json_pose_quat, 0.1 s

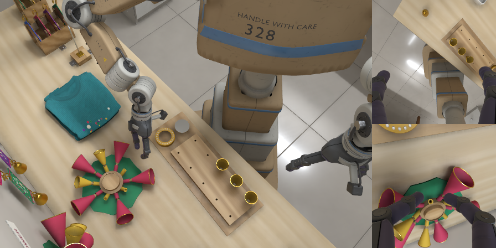R 268 -367 91, 41 -6 -91, 77 56 31, 29, tips 0 -23 146, 0 22 146. L 399 91 426, 0 0 -100, 0 -100 0, 126, tips 0 75 146, 0 -74 147. Base. Camera 658 -201 1130, -43 -2 -90, -9 100 2
{"right": {"position": [0.268, -0.367, 0.091], "rotation": [0.197, 0.465, 0.860, 0.072], "gripper": 0.029, "thumb": [0.000, -0.023, 0.146], "index": [0.000, 0.022, 0.146]}, "left": {"position": [0.399, 0.091, 0.426], "rotation": [0.001, -1.000, 0.000, 0.001], "gripper": 0.126, "thumb": [0.000, 0.075, 0.146], "index": [0.000, -0.074, 0.147]}, "base": [0.000, 0.000, 0.000]}

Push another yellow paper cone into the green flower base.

{"right": {"position": [0.263, -0.341, 0.090], "rotation": [0.209, 0.555, 0.795, 0.126]}, "left": {"rotation": [0.000, -1.000, 0.000, 0.000]}}
